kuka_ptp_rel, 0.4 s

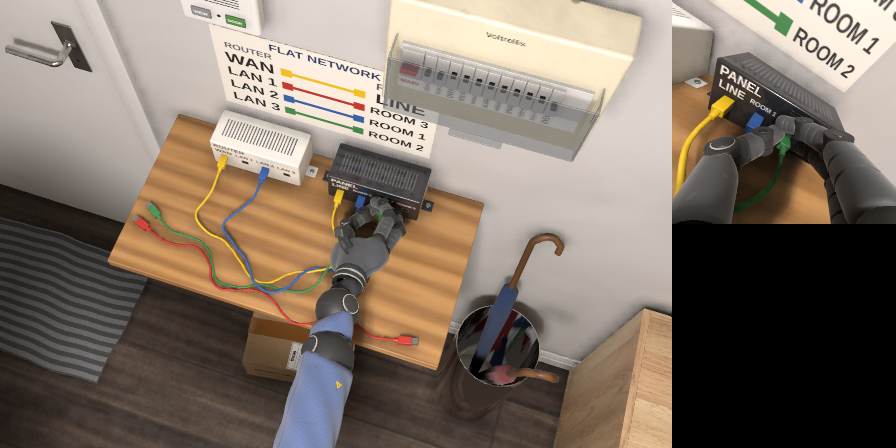R joints -23 48 10 88 4 -10 115, 677 -844 50, 89 -31 -34, -13 -89 44, 0, tips 0 -11 175, 15 -2 173, -15 16 179. Torso joints 922. Base. Camera 34 -766 1432, 40 0 -91, 0 -100 0

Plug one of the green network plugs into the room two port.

PTP_REL {A1 -1.84, A2 -0.27, A3 1.00, A4 1.52, A5 0.42, A6 -0.22, A7 -0.09}
SET_base({forward 0.2, left -0.1, turn_left 0.05})
